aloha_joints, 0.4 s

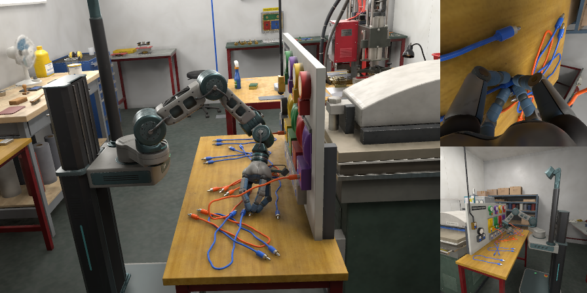R joints 50 -66 55 94 54 44 134, 513 -247 825, -20 -66 -72, -83 -28 49, 13, tips 0 -21 156, 11 0 159, 0 11 159, -22 0 156. Torso joints 583. Base. Camera 521 -1462 1522, -8 93 -36, 100 5 -7
[0.878, -1.160, 0.962, 1.637, 0.937, 0.769, 2.331, 0.08, 0.000, -0.021, 0.156, 0.011, 0.000, 0.159, 0.000, 0.011, 0.159, -0.022, 0.000, 0.156, 0.583, 0.000, 0.000, 0.000]

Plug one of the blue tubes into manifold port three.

[0.880, -1.159, 0.966, 1.639, 0.935, 0.766, 2.329, 0.00, 0.000, 0.012, 0.134, -0.039, 0.000, 0.108, 0.000, -0.039, 0.108, 0.024, 0.000, 0.117, 0.583, 0.000, 0.000, 0.000]
